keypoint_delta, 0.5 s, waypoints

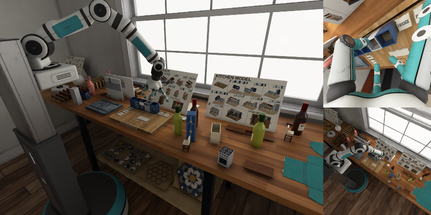R -99 470 1120, -28 93 24, -56 5 -83, 70, tips 0 -43 147, 112 -37 130, 25 35 146, -25 35 147, -110 -36 132. Base. Camera 614, -3 45 89, 100 6 0

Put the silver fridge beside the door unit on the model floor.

R329474576479501490546513473t500499500i501500499m500500500r500499500l496499496 B500500500
